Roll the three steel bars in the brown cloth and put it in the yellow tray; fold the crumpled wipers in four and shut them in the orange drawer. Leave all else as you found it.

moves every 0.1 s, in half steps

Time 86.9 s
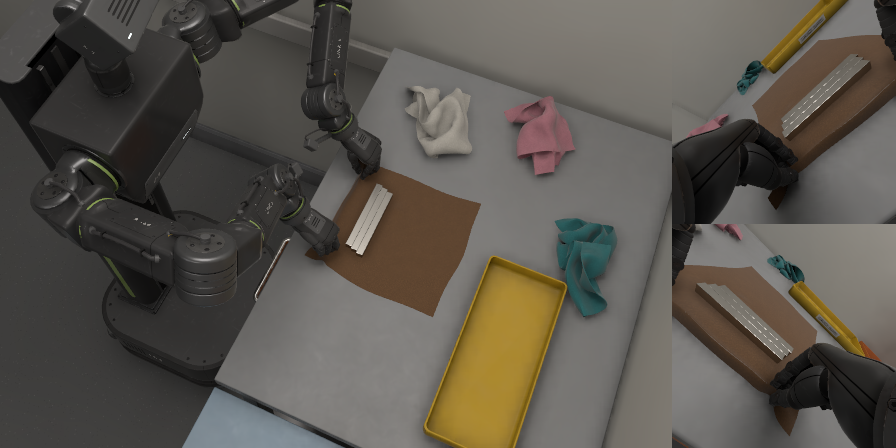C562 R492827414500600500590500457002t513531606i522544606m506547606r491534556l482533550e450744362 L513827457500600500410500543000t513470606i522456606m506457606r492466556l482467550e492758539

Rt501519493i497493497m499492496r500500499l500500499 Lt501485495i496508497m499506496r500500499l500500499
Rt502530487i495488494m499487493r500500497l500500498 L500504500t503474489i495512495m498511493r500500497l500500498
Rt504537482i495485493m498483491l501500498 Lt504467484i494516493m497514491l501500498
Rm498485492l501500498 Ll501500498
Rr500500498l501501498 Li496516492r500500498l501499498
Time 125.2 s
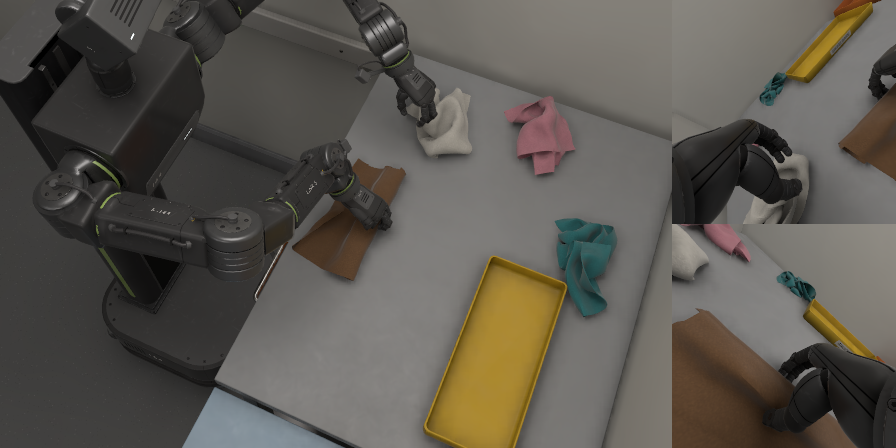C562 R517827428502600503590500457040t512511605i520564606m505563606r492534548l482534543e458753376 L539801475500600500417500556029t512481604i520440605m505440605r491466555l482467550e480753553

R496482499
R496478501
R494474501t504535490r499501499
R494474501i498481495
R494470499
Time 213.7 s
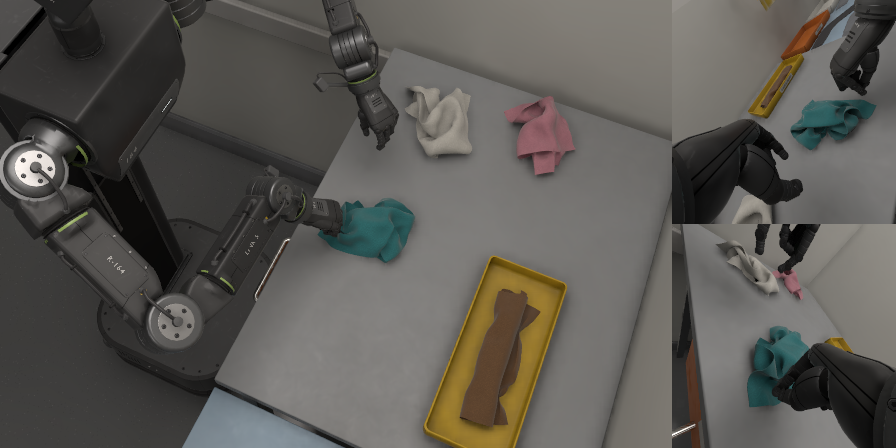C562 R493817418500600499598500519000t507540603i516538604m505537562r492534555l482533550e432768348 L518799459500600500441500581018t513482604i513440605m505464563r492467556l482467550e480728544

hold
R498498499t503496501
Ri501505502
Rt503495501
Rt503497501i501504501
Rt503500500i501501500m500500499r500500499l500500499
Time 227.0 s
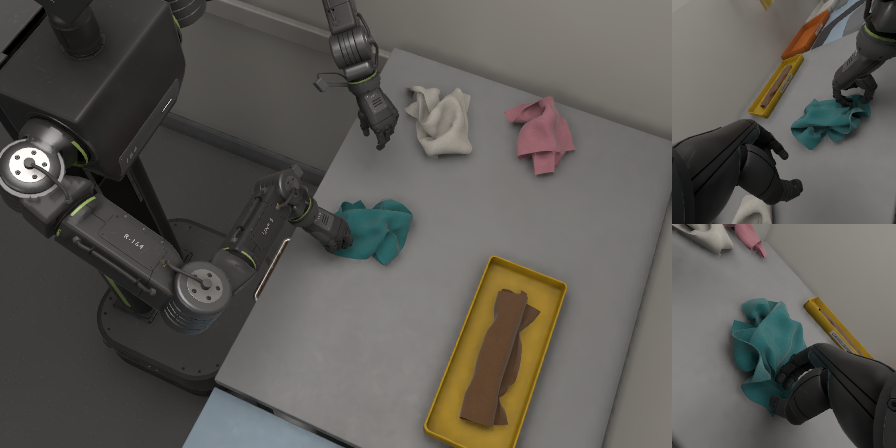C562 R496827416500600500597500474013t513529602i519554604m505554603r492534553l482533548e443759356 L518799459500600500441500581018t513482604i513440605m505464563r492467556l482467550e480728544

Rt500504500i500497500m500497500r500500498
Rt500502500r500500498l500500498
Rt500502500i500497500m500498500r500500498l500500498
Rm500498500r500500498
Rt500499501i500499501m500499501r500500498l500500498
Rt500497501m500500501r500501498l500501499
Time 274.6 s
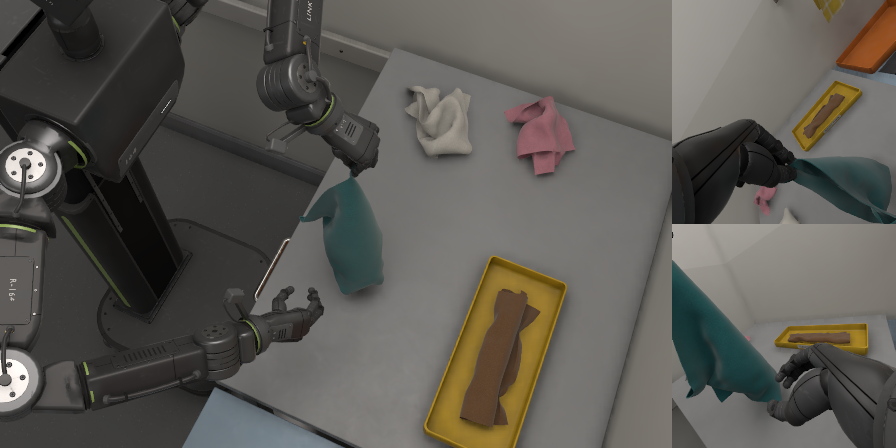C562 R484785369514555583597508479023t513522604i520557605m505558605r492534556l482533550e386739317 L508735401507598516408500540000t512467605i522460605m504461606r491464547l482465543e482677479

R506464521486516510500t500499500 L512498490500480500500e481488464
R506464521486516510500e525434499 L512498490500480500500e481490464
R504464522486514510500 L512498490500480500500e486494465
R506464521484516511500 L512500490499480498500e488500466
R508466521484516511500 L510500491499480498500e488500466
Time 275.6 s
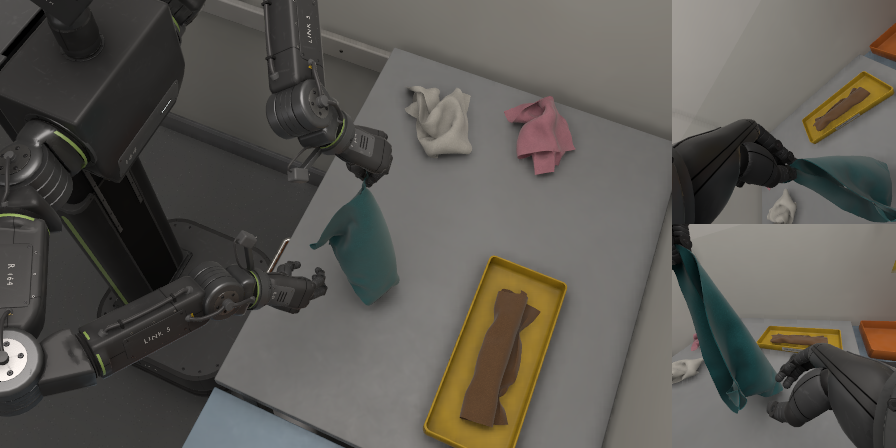C562 R487774375521570569590514459024t513521604i520558605m505558605r492534556l482533550e393725317 L512735397503598518401500516000t512467605i522460605m504461606r491464547l482465543e476675467

R500496506 L501498502
R499498504
hold
hold
hold
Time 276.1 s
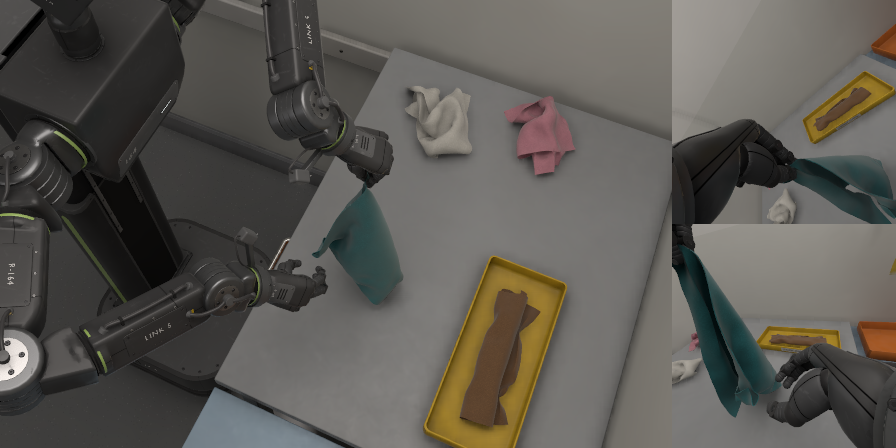C562 R487774375521570568590514458024t513521604i520558605m505558605r492534556l482533550e393724317 L512735397503598518401500516000t512467605i522460605m504461606r491464547l482465543e475674467

hold
hold
hold
hold
hold
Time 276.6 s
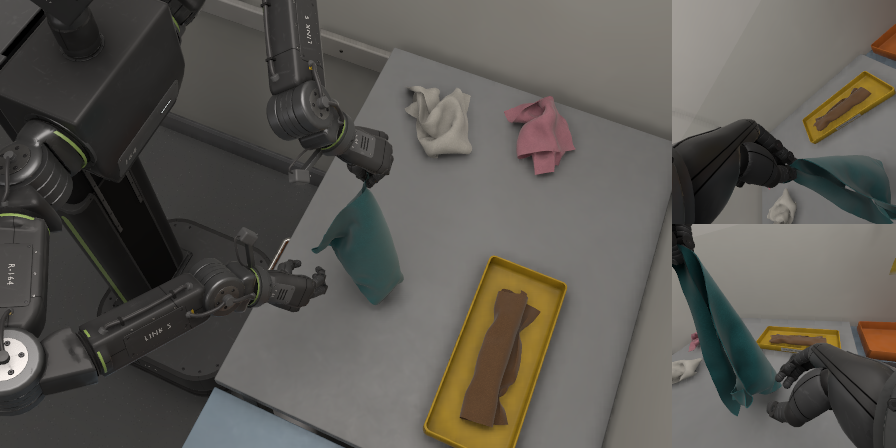C562 R487774375521570568590514458024t513521604i520558605m505558605r492534556l482533550e393724317 L512735397503598518401500516000t512467605i522460605m504461606r491464547l482465543e475674467

hold
hold
hold
hold
hold
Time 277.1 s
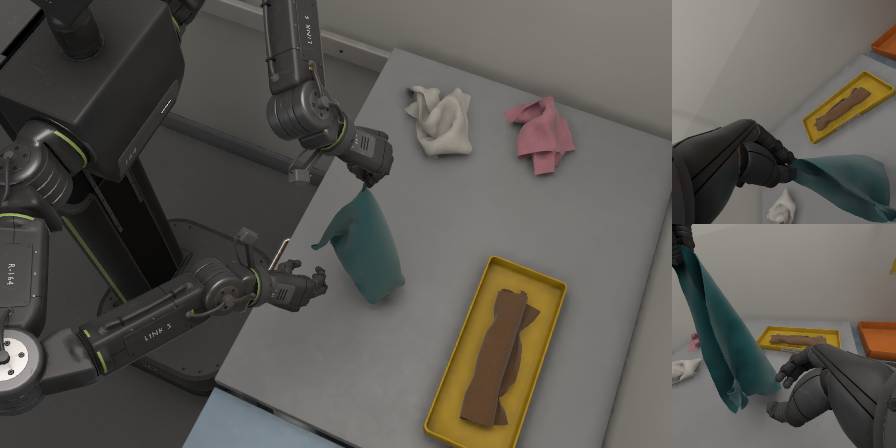C562 R487774375521570568590514458024t513521604i520558605m505558605r492534556l482533550e393724317 L512735397503598518401500516000t512467605i522460605m504461606r491464547l482465543e475674467

hold
hold
hold
hold
hold
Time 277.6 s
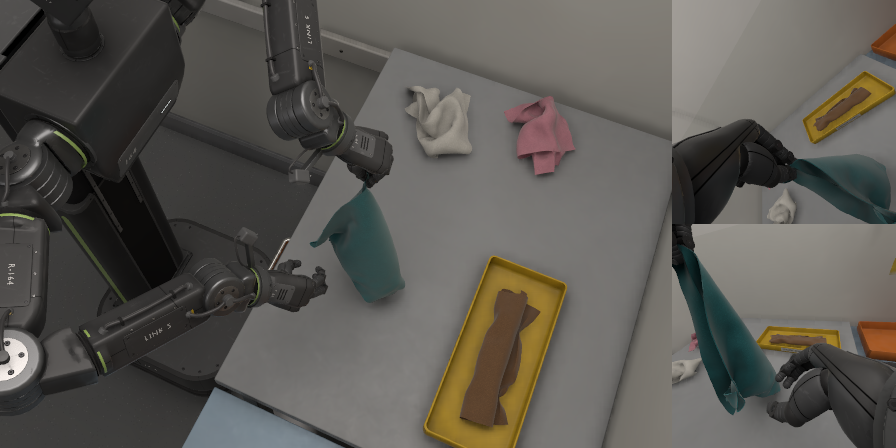C562 R487774375521570568590514458024t513521604i520558605m505558605r492534556l482533550e393724317 L512735397503598518401500516000t512467605i522460605m504461606r491464547l482465543e475674467

hold
hold
hold
hold
hold
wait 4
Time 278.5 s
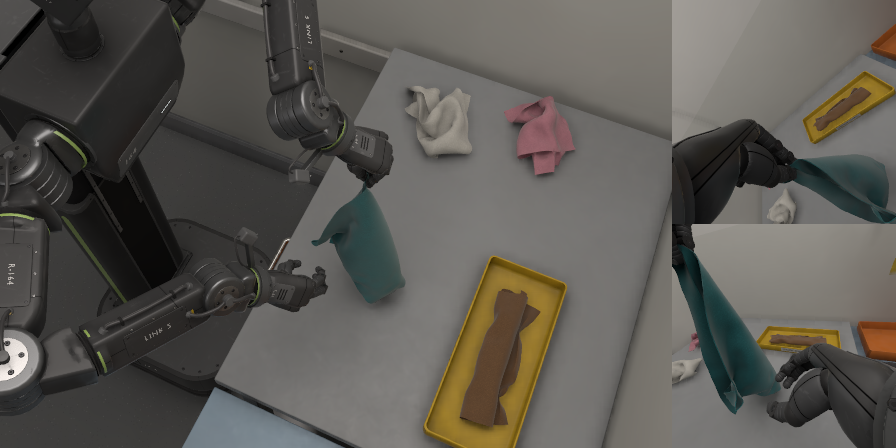C562 R487774375521570568590514458024t513521604i520558605m505558605r492534556l482533550e393724317 L512735397503598518401500516000t512467605i522460605m504461606r491464547l482465543e475674467

hold
hold
hold
hold
hold
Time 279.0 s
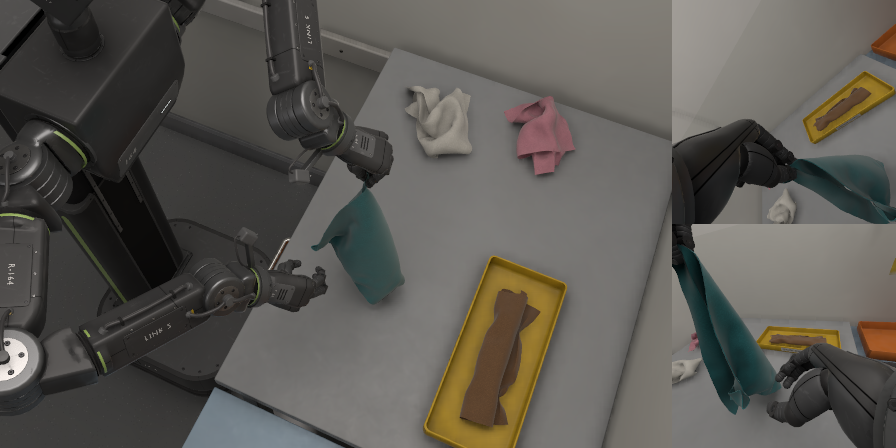C562 R487774375521570568590514458024t513521604i520558605m505558605r492534556l482533550e393724317 L512735397503598518401500516000t512467605i522460605m504461606r491464547l482465543e475674467

hold
hold
hold
hold
hold
R501500510500502500500
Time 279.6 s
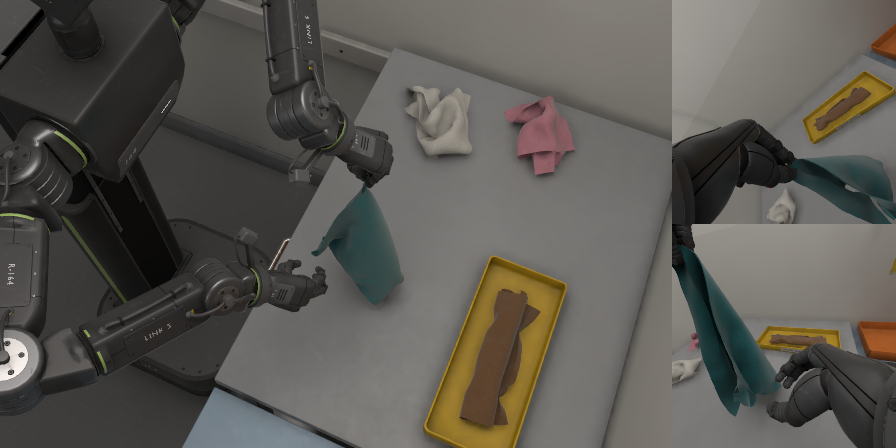C562 R487774375521570568590514458024t513521604i520558605m505558605r492534556l482533550e393724317 L512735397503598518401500516000t512467605i522460605m504461606r491464547l482465543e475674467

R505500517500506500500
R510500526500510500500
R514500534501514502500
R517502539501516502500
R518502543501518502500
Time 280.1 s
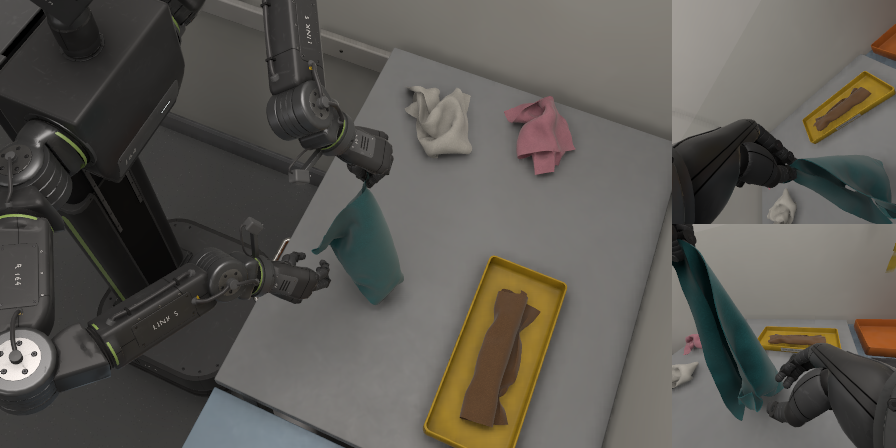C562 R489774379525570567587515453024t513521604i520558605m505558605r492534556l482533550e398726318 L512735397503598518401500516000t512467605i522460605m504461606r491464547l482465543e475674467

R518502543500518500500
R520500542502518499500e552508514
R519502538
R520500536500508500500
R519502530500504500500
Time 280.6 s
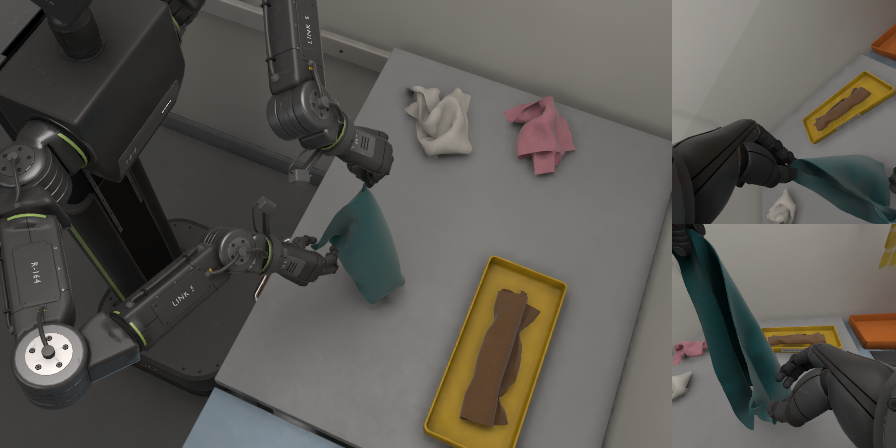C562 R493775386531570565582516444024t513521604i520558605m505558605r492534556l482533550e407728320 L512735397503598518401500516000t512467605i522460605m504461606r491464547l482465543e475674467

R520502528
R520502526
R520500526
R520500526
R520500526
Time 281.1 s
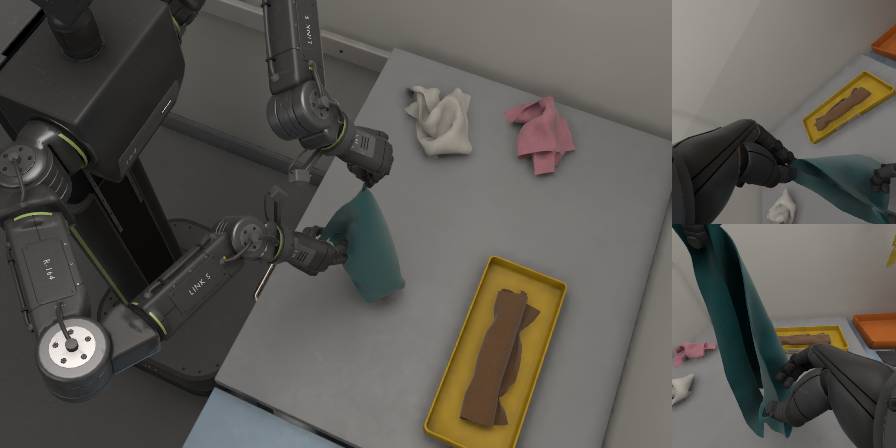C562 R497775391531570564581516444024t513521604i520558605m505558605r492534556l482533550e413728323 L512735397503598518401500516000t512467605i522460605m504461606r491464547l482465543e475674467

R517500522
R514500519
hold
hold
hold
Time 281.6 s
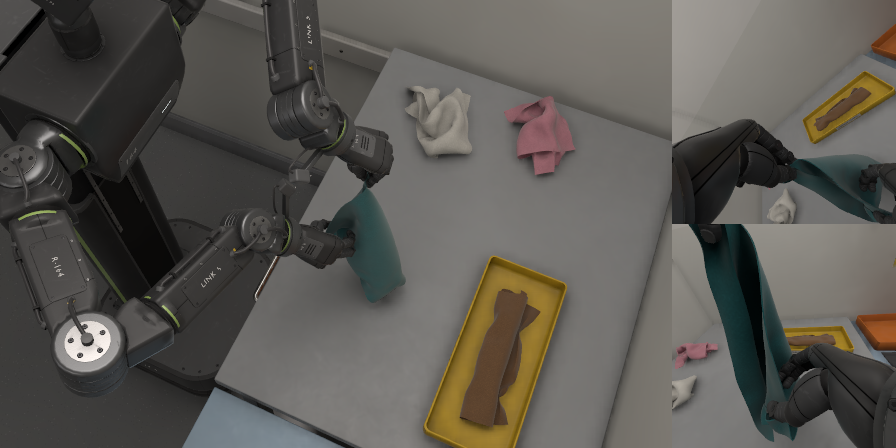C562 R500775394531570564581516444024t513521604i520558605m505558605r492534556l482533550e417729324 L512735397503598518401500516000t512467605i522460605m504461606r491464547l482465543e475674467

hold
hold
Rt500501500i500499500m500499500
Rt500506500i500493500m500493500
Rt500510500i500495500m500490500
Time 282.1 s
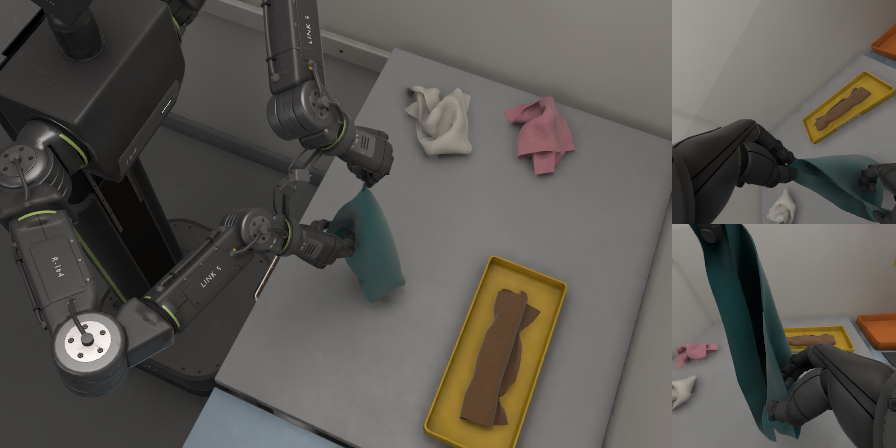C562 R500775394531570564581516444023t513521604i520557605m505557605r492534556l482533550e417729324 L512735397503598518401500516000t512467605i522460605m504461606r491464547l482465543e475674467

Rt500504500i500495500m500495500
Rt500503500i500495500m500495500
Ri500499500m500499500
Rt500505499i500498499m500497499r500500499l500500499
Rt501509497i500497498m500496498r500500497l501500498
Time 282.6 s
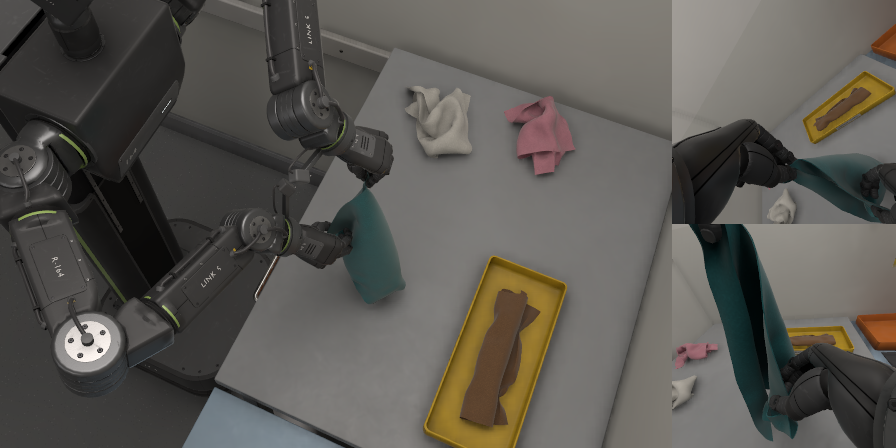C562 R500775394531570564581516444008t513529604i520550605m505549605r492534556l482533550e417729324 L512735397503598518401500516000t512467605i522460605m504461606r491464547l482465543e475674467

hold
Rm500497499l501500498
Rr500500498l500500498
Rt500502500r500500498l500500498
Rr500500498l500500498
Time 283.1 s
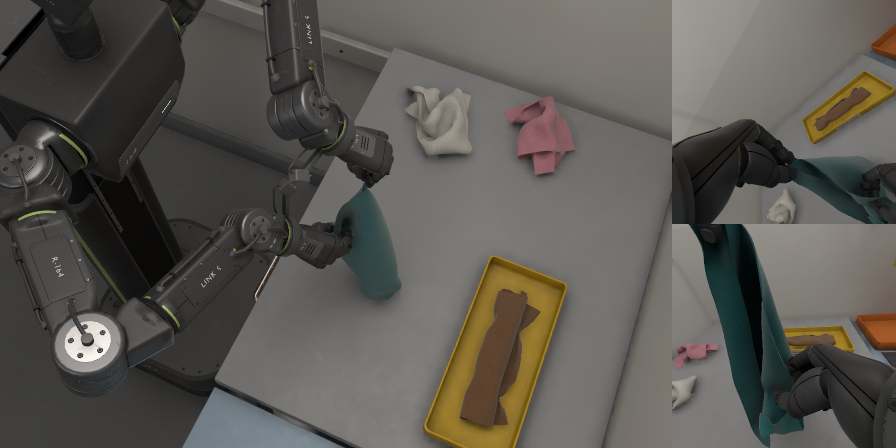C562 R500775394531570564581516444000t513535602i520548604m505546604r492534552l482533547e417729324 L512735397503598518401500516000t512467605i522460605m504461606r491464547l482465543e475674467

Rr500500498l500500498
Rt500503499i499498500r500500498
Rr500500498l500501498
Rr500501498
Rm500498499
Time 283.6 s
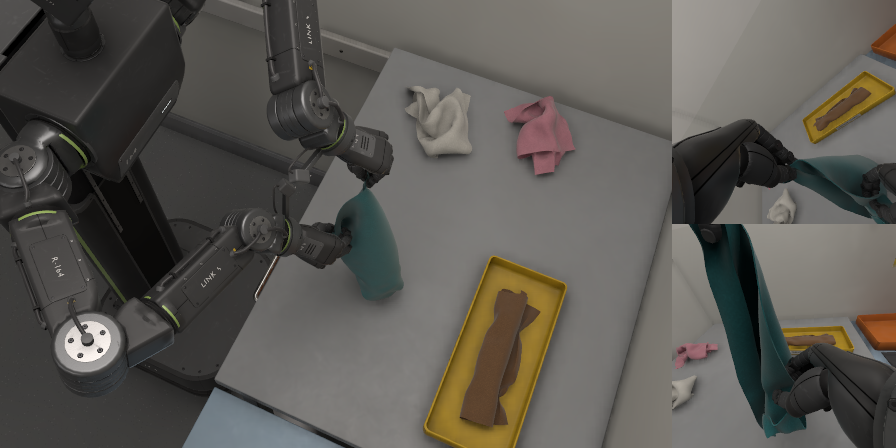C562 R500775394531570564581516444000t513535603i519547604m505546604r492534549l482534544e417729324 L512735397503598518401500516000t512467605i522460605m504461606r491464547l482465543e475674467

Rl500501499
Rr499501499
Rl500501499
R499502502
R497504503r500501499
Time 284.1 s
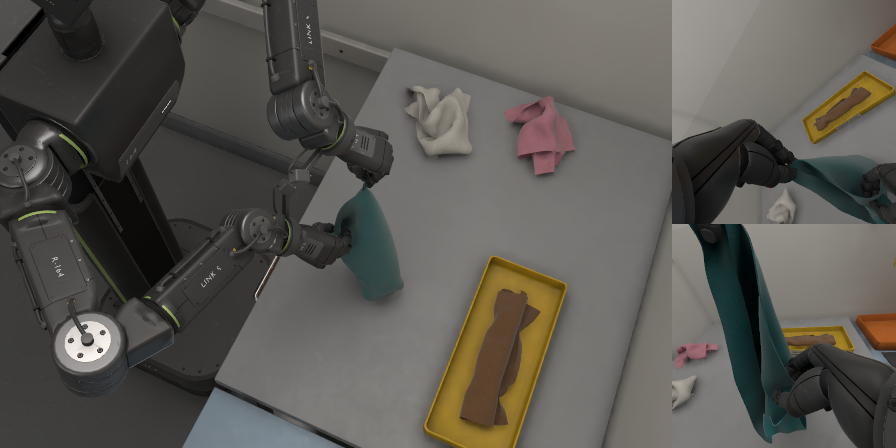C562 R500775394531570564581516444000t513535603i519547604m505546604r491535548l482535543e417729324 L512735397503598518401500516000t512467605i522460605m504461606r491464547l482465543e475674467

R497508503
R495512504
R494514502
R494516502
R492516502
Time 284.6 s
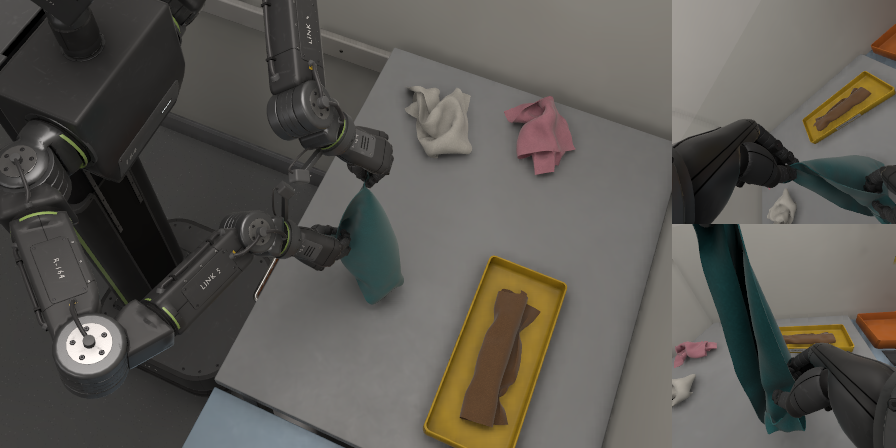C562 R500778394531570564581516443000t513535603i519547604m505546604r492536547l482535543e417731324 L512735397503598518401500516000t512467605i522460605m504461606r491464547l482465543e475674467

R492518502
R492518502e500506500
R494518502
R494518502
R494516502
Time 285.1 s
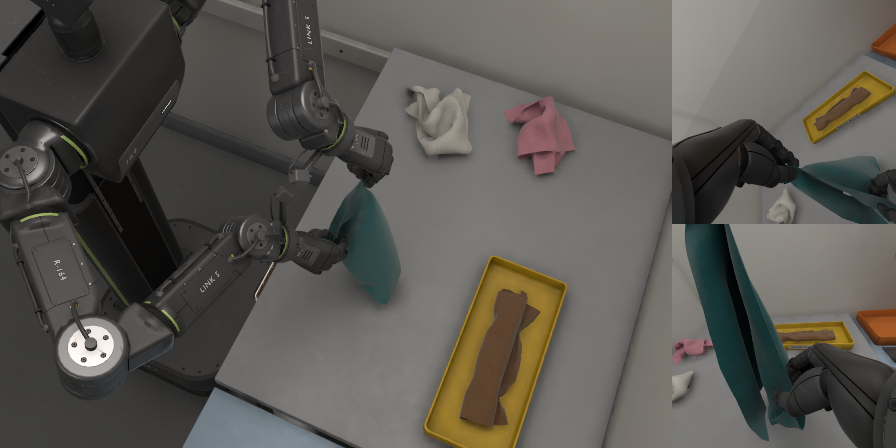C562 R499781394531570564581516444000t513535603i519547604m505546604r492536547l482535543e416733324 L512736397503598518401500516000t512467605i522460605m504461606r491464547l482465543e475675467

R492516500
R492516500
R491516498
R491516498
R491516498
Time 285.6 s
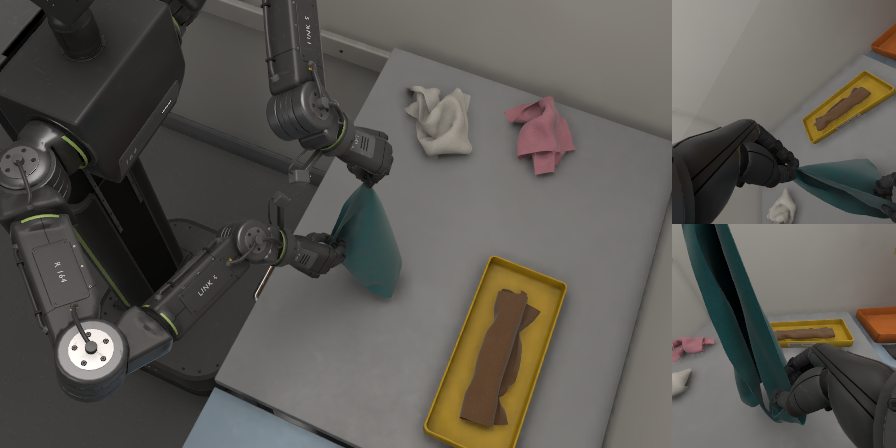C562 R497784393532570564581515444000t514535602i519548605m505545604r492536547l482535543e415735324 L512736397503598518401500516000t512467605i522460605m504461605r491464547l482465543e475675467

R489516499
R489514499
R491514498
R491512498
R494510500
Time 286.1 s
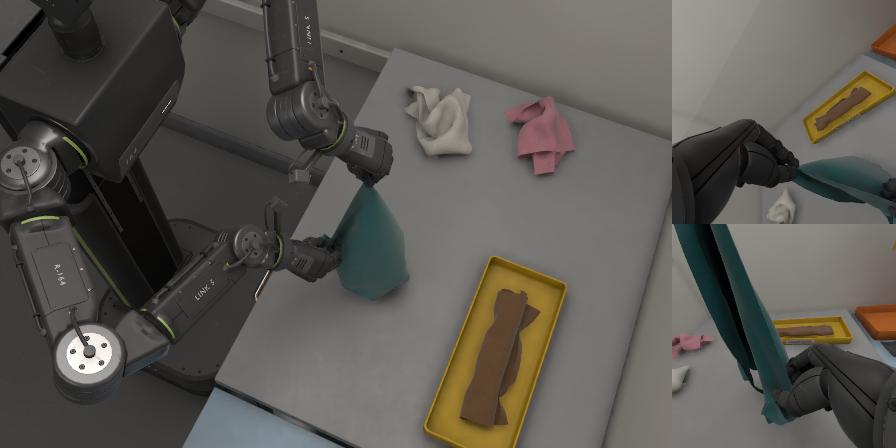C562 R496787393532570564581515443000t515535602i519547604m505545604r492536547l482535543e414736323 L512736397503598518401500516000t512467605i522460605m504461605r491464547l482465543e475675467

R494506500
hold
hold
hold
hold
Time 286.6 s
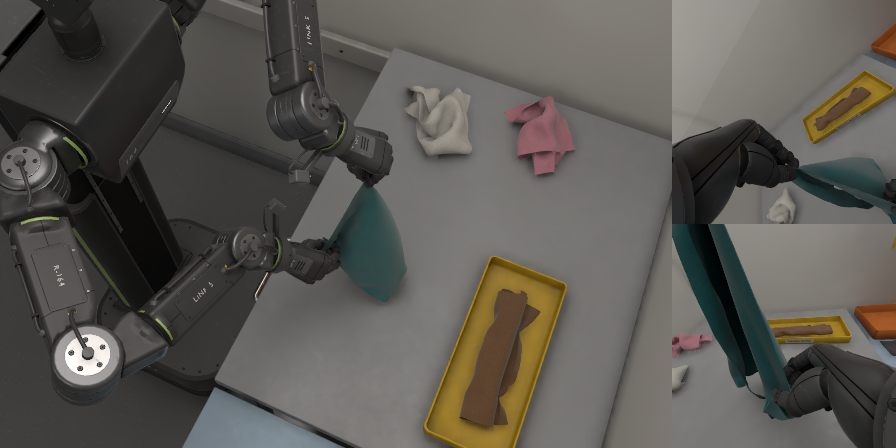C562 R495788392532570564581515443000t515535602i519548604m505545604r492536547l482535543e413737323 L512736397503598518401500516000t512467605i522460605m504461605r491464547l482465543e475675467

hold
hold
hold
hold
hold
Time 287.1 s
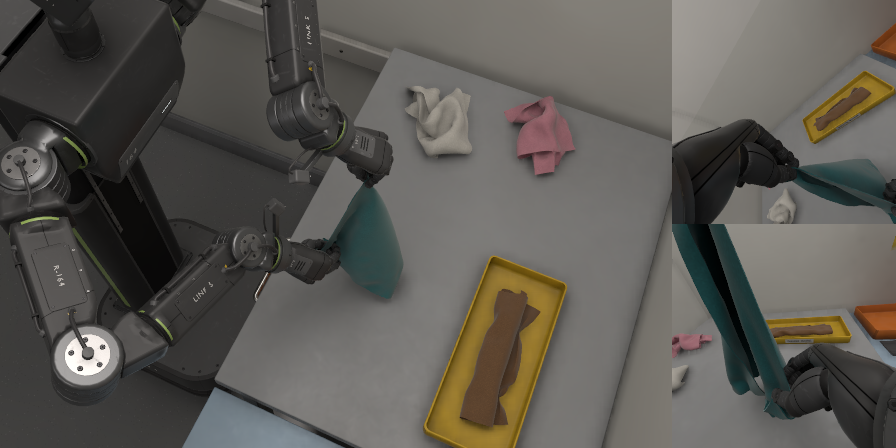C562 R495788392532570564581515443000t515535602i519548604m505545604r492536547l482535543e413737323 L512736397503598518401500516000t512467605i522460605m504461605r491464547l482465543e475675467

hold
hold
hold
hold
hold
